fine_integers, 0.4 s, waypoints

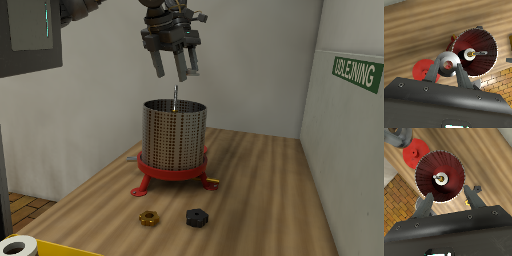R 527 -62 336, 23 26 -94, 76 -66 0, 74. L 569 113 340, 28 -27 -92, -69 -73 0, 39. Base. Camera 600 -858 426, -1 96 -28, 100 3 7
52691,-6229,33570,-26900,-12270,-4834,7368,56862,11260,33955,27328,-10886,5480,3917,0,0,0

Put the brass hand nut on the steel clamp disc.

51062,-18791,26548,-25276,-16481,-2659,7368,53694,399,33644,27306,-10882,5484,0,5,0,-1
